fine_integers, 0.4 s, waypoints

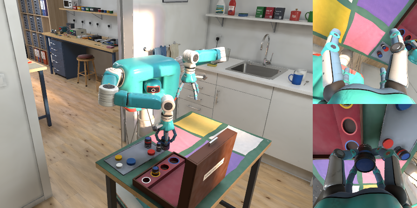R 493 -205 140, -2 0 -100, -84 54 1, 42, tips 0 -28 122, 28 0 123, 0 28 123, -27 0 123. L 390 26 319, 0 0 -100, 100 -9 0, 126, tips 0 73 123, 73 0 123, 0 -73 123, -73 0 123. Base. Camera 1367 -912 847, -74 54 -41, 58 81 2
49319,-20477,14000,15041,-27414,-142,4204,0,-2783,12243,2801,0,12267,0,2761,12292,-2744,0,12279,39007,2552,31853,-23138,-21244,58,12610,0,7273,12311,7279,0,12309,0,-7280,12308,-7280,0,12308,0,0,0

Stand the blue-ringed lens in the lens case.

53773,-18096,11295,15057,-27443,-108,2742,0,-1318,11679,574,0,11279,0,515,11300,-524,0,11287,38976,2558,31862,-23141,-21245,61,12610,0,7274,12311,7281,0,12307,0,-7281,12308,-7280,0,12308,2,-2,5
